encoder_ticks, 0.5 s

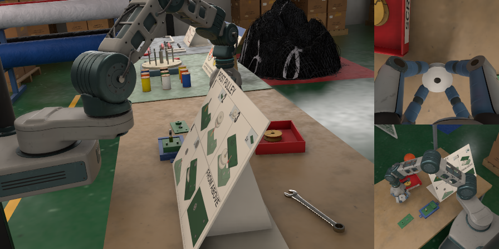R joints 22 -54 43 82 0 55 -94, 605 180 61, 0 0 -100, -58 81 0, 50, tips 0 -33 157, 34 0 157, 0 36 157, -35 0 157. Torso joints 580. Base. Camera 175 -928 471, 24 91 -35, 96 -28 -8
2298,1437,2540,2982,2048,2670,980,50,0,-33,157,34,0,157,0,36,157,-35,0,157,580,0,0,2048

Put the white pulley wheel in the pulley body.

2417,1253,2341,3246,2050,2524,1042,35,0,-24,153,20,1,152,0,19,151,-19,1,151,580,0,0,2048
